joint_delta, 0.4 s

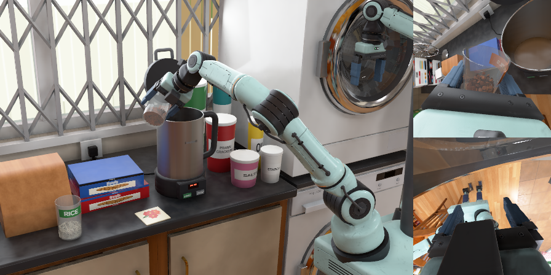R joints -73 1 -44 75 -21 108 22, 286 -173 385, 0 0 -100, 0 -100 0, 94. L joints 76 19 81 73 118 -56 -29, 478 496 327, 62 37 -70, -27 -73 -62, 73. Torso joints 325. Camera -896 1090 813, 81 -46 -36, -48 -88 2

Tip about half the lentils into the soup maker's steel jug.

L240538387410381286423487
